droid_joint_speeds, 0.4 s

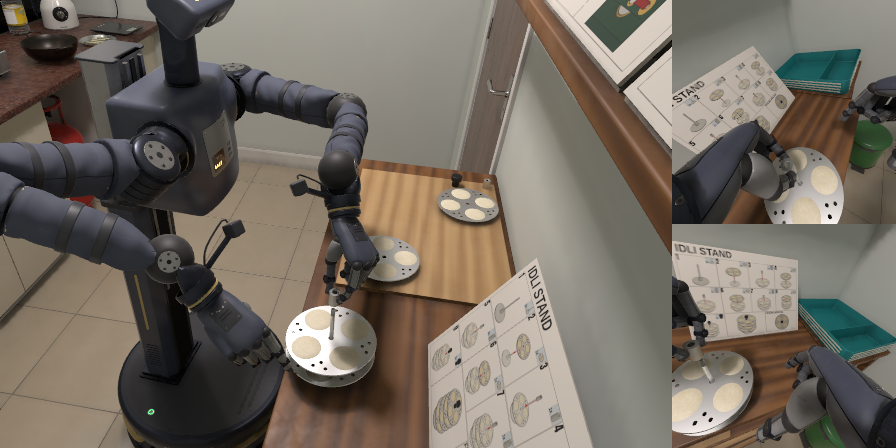R joints 45 124 -62 136 -116 28 -95, 377 -432 956, 25 34 -91, 82 -58 1, 64, tips 19 -9 124, 15 98 126, 6 44 74, -10 40 66, -21 38 55. L joints 92 -14 -85 72 72 -57 60, 464 -306 984, -21 -27 -94, -80 60 1, 6, tips 16 -31 124, 16 -60 125, 7 -45 63, -10 -43 56, -22 -42 51. Torso joints 625. Base. Camera 573 -967 1617, -14 80 -58, 98 21 5

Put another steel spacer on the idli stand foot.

[0.00, 0.00, 0.00, 0.00, 0.00, -0.01, -0.01, 0.33, 0.000, 0.000, 0.000, 0.000, 0.000, 0.000, 0.000, 0.000, 0.000, 0.000, 0.000, 0.000, 0.000, 0.000, 0.000, -0.03, -0.04, -0.02, -0.04, -0.02, 0.02, 0.00, 1.00, 0.000, 0.000, 0.000, 0.000, 0.000, 0.000, 0.000, 0.000, 0.000, 0.000, 0.000, 0.000, 0.000, 0.000, 0.000, 0.000, 0.000, 0.000, 0.000]
